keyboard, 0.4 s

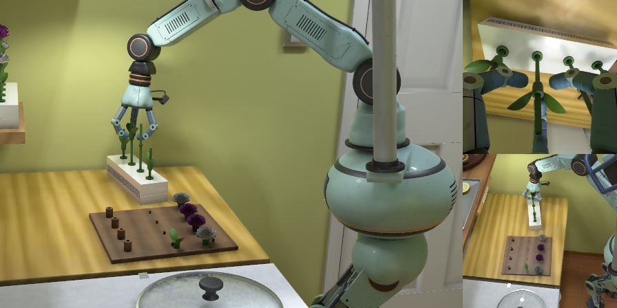R -243 528 1831, -10 99 -13, 17 -11 -98, 29, tips 0 -25 132, 18 11 131, -18 12 131. Base. Camera 661, 2 29 96, 100 -6 0

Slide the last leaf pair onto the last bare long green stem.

> a1 w5 z12 thumb 0 3 0 index -1 -2 0 middle 2 -1 1
